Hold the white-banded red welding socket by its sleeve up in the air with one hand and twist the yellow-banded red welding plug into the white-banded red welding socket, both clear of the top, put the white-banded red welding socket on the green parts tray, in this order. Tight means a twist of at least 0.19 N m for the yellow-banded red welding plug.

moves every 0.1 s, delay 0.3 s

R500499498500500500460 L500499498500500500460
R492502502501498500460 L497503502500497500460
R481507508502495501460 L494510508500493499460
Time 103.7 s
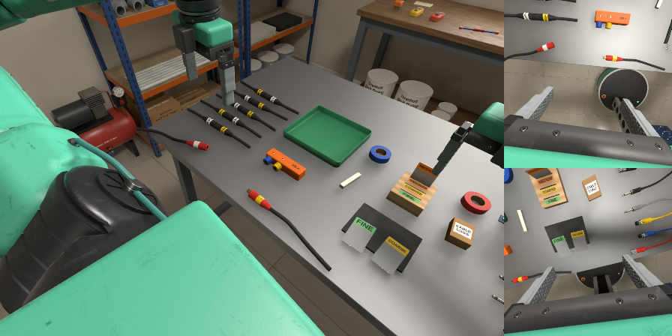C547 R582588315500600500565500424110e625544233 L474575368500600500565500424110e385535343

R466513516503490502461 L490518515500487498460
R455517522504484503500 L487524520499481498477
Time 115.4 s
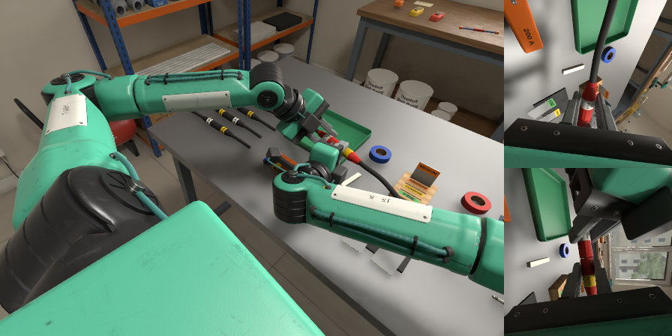C547 R546610364561521577507402521020e587576271 L541613375573568504561432541024e409581364

hold
L500499498500500500476
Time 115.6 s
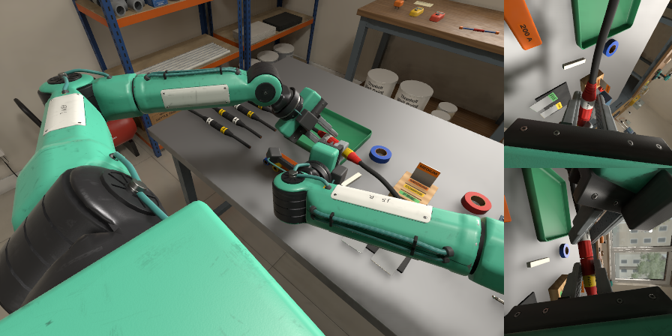C547 R547610364561521577507402521020e587576270 L542612375575566495561433541024e408580363

hold
hold
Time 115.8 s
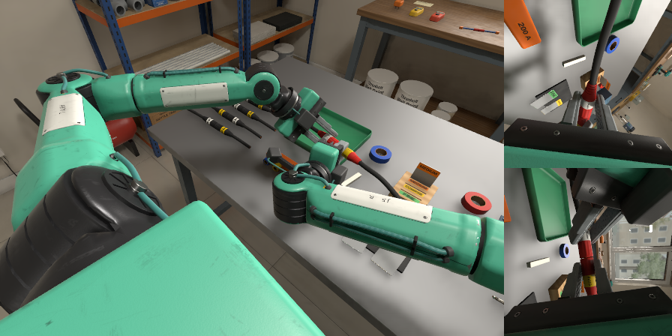C547 R547610364561521577507402521020e587576270 L542612375576564493561432541024e408580363

hold
hold
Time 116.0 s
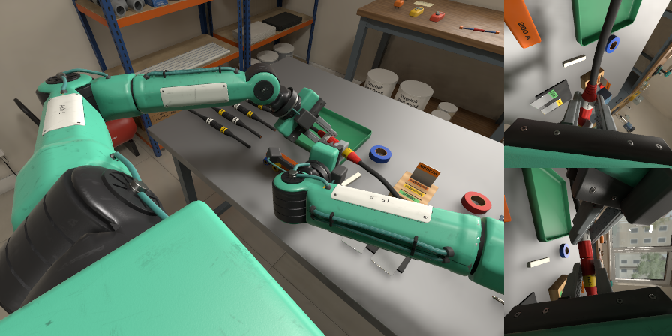C547 R546610364561521577507402521020e587576271 L542612375576564493561432541021e408580363

hold
hold
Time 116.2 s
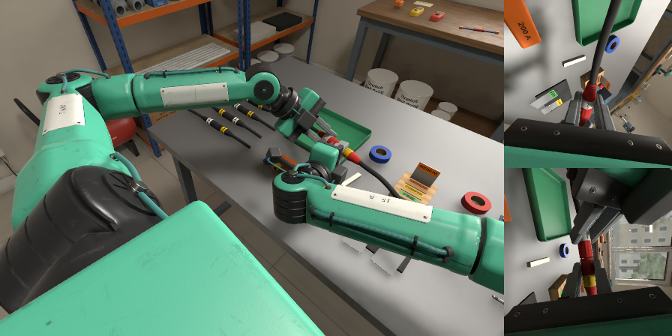C547 R547610364561521577507402521020e587576270 L542612375576564493561432541020e408580363

hold
R500499498497501507500
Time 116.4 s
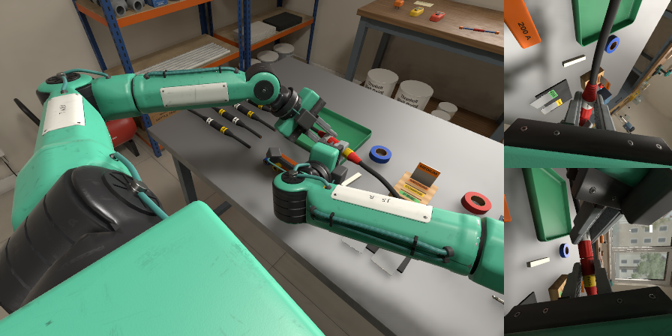C547 R547610364561521577507402521020e587576270 L542612375576564493561432541020e408580363

R500499499493503515500
R500499499490504522500
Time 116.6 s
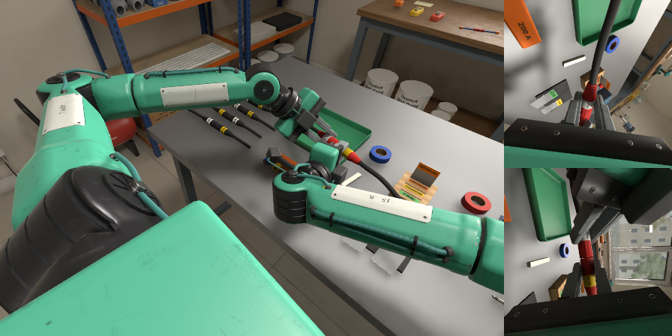C547 R547610364561521577507402521020e587576270 L542612375576564493561432541020e408580363

R500500499489505525500
R500500499488505527500e503510496
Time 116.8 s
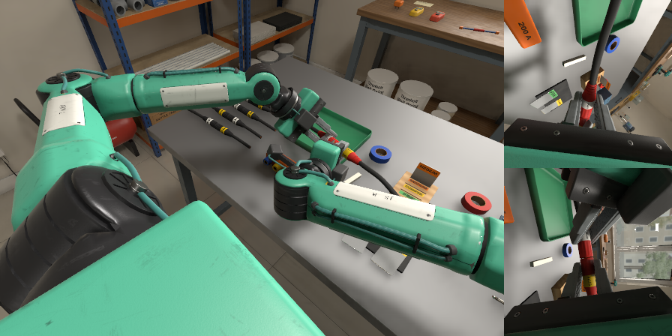C547 R546611364560528575514404524020e587576270 L542613375577564493561432542020e408580363

R499500499488505528500
R499500498487506528500
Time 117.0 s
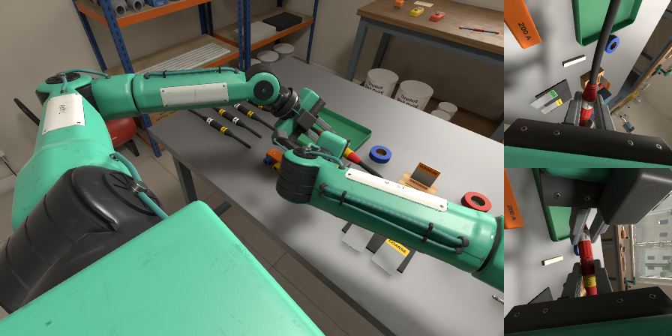C547 R546611364556544570532411532020e589578269 L542613375577564493560432542020e408580363

R499500498487506527500
R499500498487506528500
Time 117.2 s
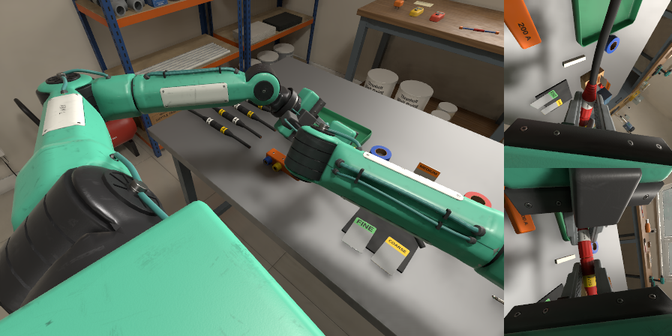C547 R546611364547562563550422538020e590581268 L542613375577564493561432541020e408580363

R499500498487506528500
R499500498487506527500
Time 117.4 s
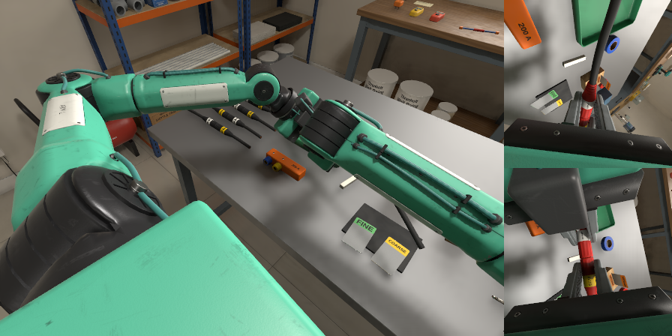C547 R546611364535576555566439543020e590583267 L542613375576564493561432541020e408580363

R499500498487505527500
R498500498487506527500e492505503
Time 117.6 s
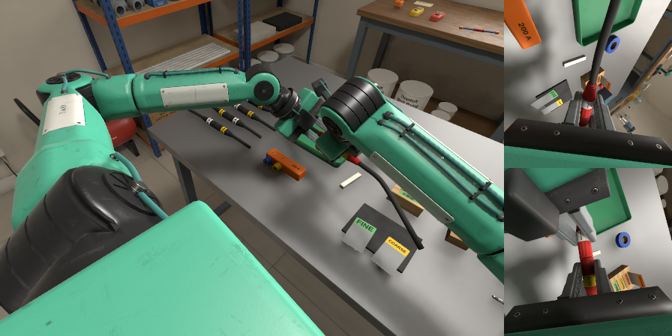C547 R546611364520587545579459546020e589586267 L542613375576564493561432541020e408580363

R498500498487506527500e496498503
R498499498487506527500e497495504
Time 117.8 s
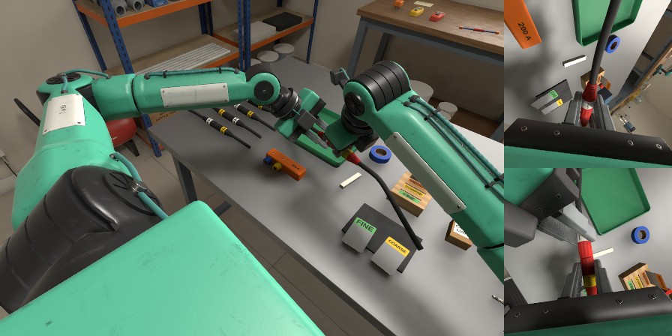C547 R546611364502593536587480546020e588588267 L542613375576564493561432541020e408580363

R498499498487505527500
R498500498486505527500e494495505
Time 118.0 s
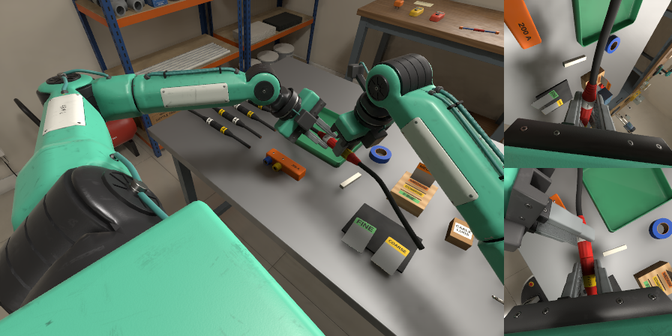C547 R546611364484595527590503543020e587590267 L542613375576564493561432541020e408580363

R498500498486505527500
R498499498487505525500
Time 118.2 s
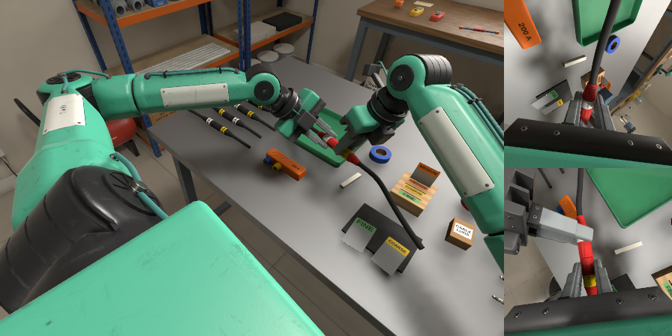C547 R546611364465592518589526538020e587589267 L542613375576564493561432541020e408580363

R498499497489505522500e491499507
R497500497490504519500
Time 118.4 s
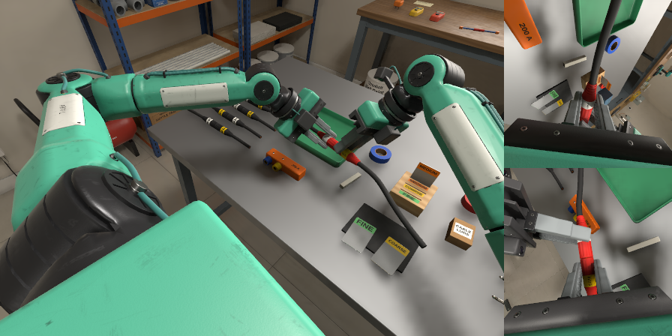C547 R545611364447584511582548532020e586589268 L541613375576564493561432541020e408580363

R498499497491503516500e491496505
R498500498493503512500
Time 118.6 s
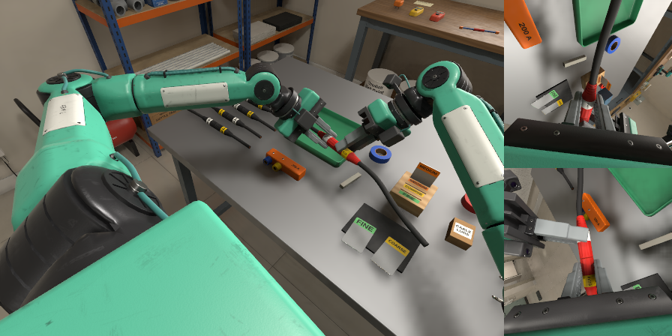C548 R545611364433574506573565524020e584589269 L541613375576565492562433541020e408580363

R498500498495502508500
R499499497497501505500
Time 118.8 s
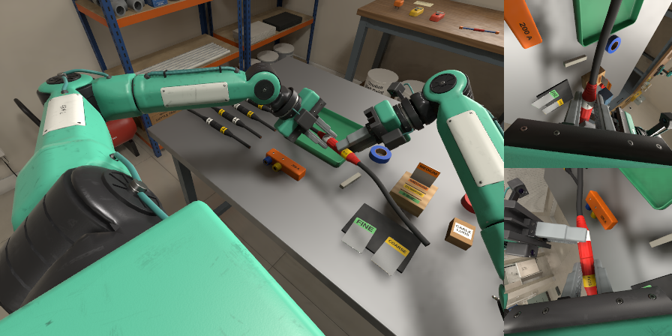C547 R545611363423564503564575518020e583589269 L541613374576565492562433541020e408580363

R499499497
hold
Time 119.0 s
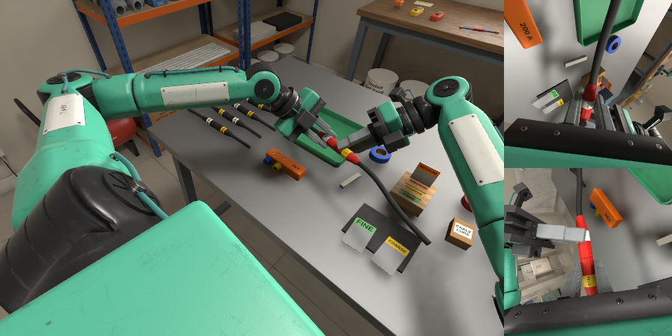C548 R545611364419558502558580514021e582589270 L541613375575565492562433541020e408580363

hold
R499500498499501501526
